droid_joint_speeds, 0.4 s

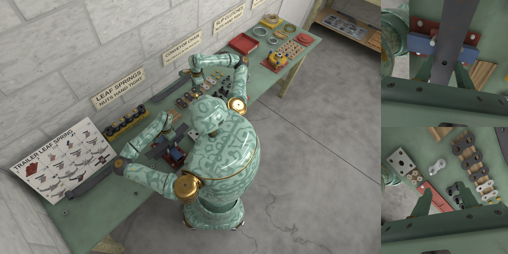R joints 117 76 -80 127 159 -136 54, 375 -331 241, 1 0 -100, 78 -62 0, 55. L joints 97 15 -81 119 -133 123 -43, 361 11 140, 0 1 -100, 97 -26 0, 45. Torso joints 246. Base. Camera -60 472 1268, 27 -46 -85, -86 -51 0

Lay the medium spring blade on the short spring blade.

[0.01, 0.00, 0.00, 0.00, 0.01, 0.00, 0.01, 0.50, -0.09, 0.00, 0.03, 0.00, -0.09, 0.06, -0.05, 0.69, -0.001, 0.000, 0.000, 0.000]
